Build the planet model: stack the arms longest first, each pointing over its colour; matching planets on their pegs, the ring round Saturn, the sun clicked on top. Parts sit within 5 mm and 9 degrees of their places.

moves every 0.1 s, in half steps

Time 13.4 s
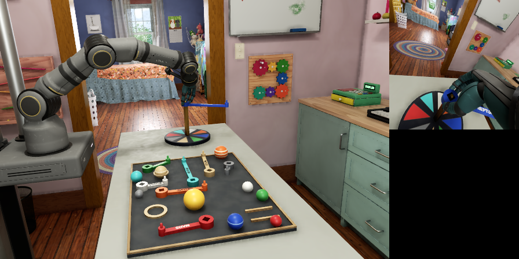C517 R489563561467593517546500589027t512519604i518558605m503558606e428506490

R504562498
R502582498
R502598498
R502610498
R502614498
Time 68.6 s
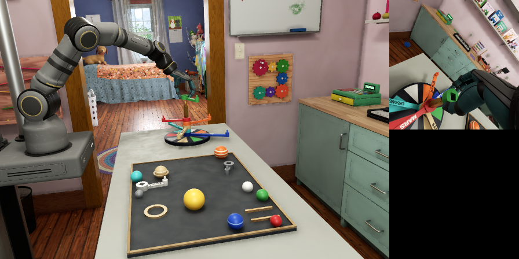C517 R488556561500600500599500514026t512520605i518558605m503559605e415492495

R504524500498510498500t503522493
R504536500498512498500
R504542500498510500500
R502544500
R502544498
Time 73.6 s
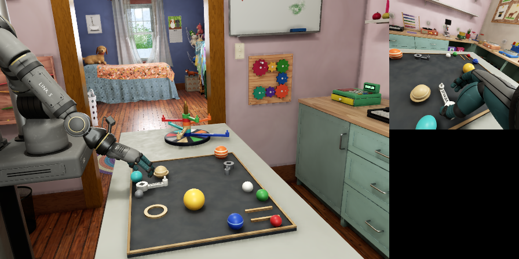C517 R460587447530585544583500444045t513510605i518568605m504568606e374491449

hold
hold
R502506498
hold
hold
R502510500
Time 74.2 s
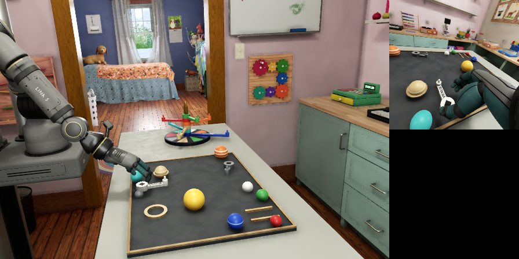C517 R458590445530585544583500444045t513510605i518568605m504568606e374492448

R502520500
R502534500
R502544500
R504544500
R504538500
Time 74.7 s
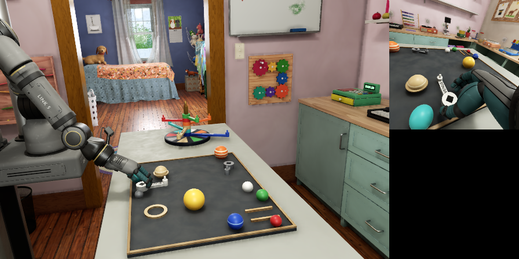C517 R458594445530585544583500444045t513510605i518568605m504568606e377494446

hold
hold
R502508498
hold
hold
Rt500506500i500494500m500494500
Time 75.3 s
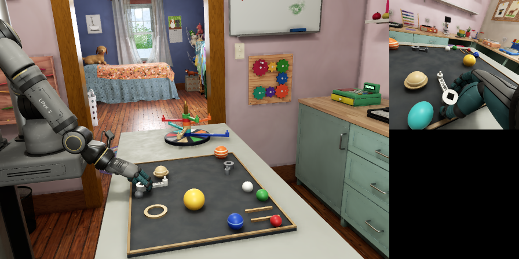C517 R458597445530585544583500444045t513510605i518568605m504568606e379495445

Rt500511500i500489500m500488500
Rt500512500i500488500m500487500
Rt500511500i500488500m500488500
Rt500504499i500498499m500498499
Rt501513496i499495497m500497497
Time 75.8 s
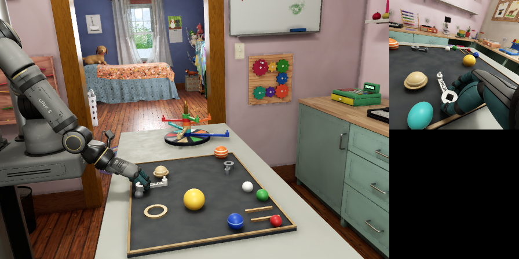C517 R458597445530585544583500444029t513516606i518557606m504558607e379495445

Rt502522493i499490496m500495496
Rt502523493i499488496m500493497
R502496500i499486496m500491497
R504484500t501521494
R509462511500498498500
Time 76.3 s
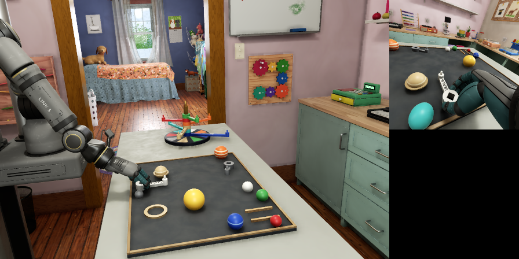C517 R458596445530585544583500444027t513519604i517558605m503559605e379495445

R523438530500496494500
R539420561501490490500
R558412594503482488500
R572414622505470486500
R578422642507458483500
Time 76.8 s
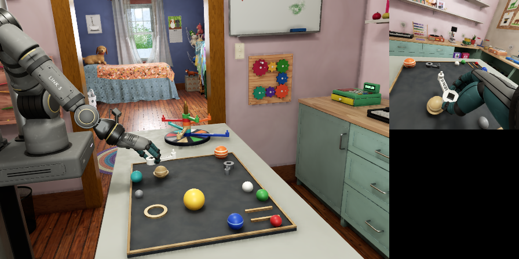C517 R467580459531582548588495452027t513519604i517558605m503559605e377488453

R579428654509448483500
R575434658509444485500
R572436663507442487500
R568440665507442489500
R562442669505442494500
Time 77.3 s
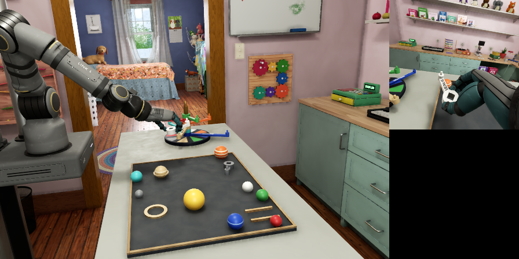C517 R478568487520578559598489482027t513519604i517558605m503559605e383490452

R554444672502442498500
R549446675498442502500t500521494e575480582
R541446679494444504500e571488584
R535448682491444507500e571496584
R529450684489446509500
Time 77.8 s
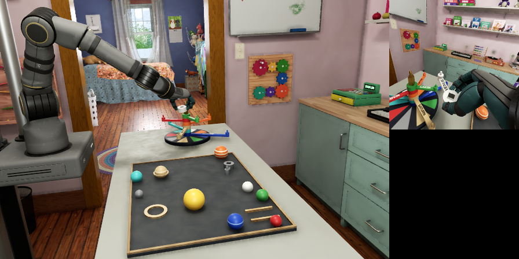C517 R487558519496579561598490519027t512519604i517558605m503559605e399487466

R521456687487450509500e565504601
R513464686485458507500e556506616
R504476674484468505500e540506619
R498492649484480503500e525506608
R497508611488488503500e515506585
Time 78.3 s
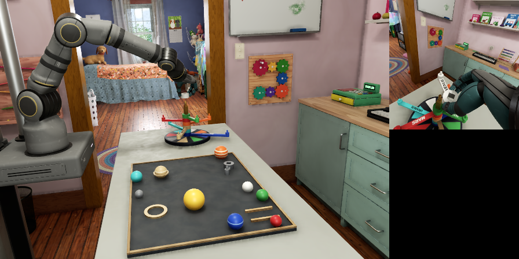C517 R489552554476584549589499546027t512519604i517558605m503559605e411489485

R498524568e509506555
R499528534e505504532
hold
hold
hold
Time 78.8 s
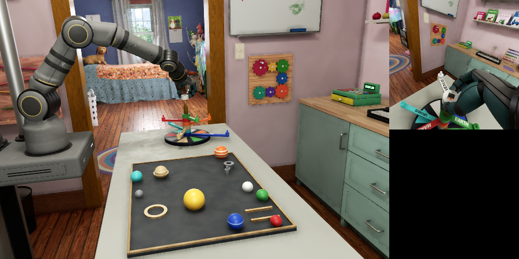C517 R488555560475585547588500547027t512519604i517558605m503559605e413490492

hold
hold
R504514500
R504524500500498500500
R504536500e505504510
R504540500
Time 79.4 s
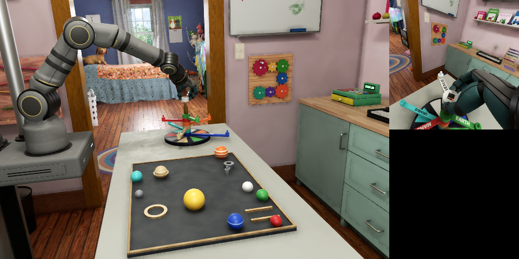C517 R488558561475585546588500548027t512519604i517558605m503559605e414491492

R504540500
R504538498
R504538498
R502540498
R504546498
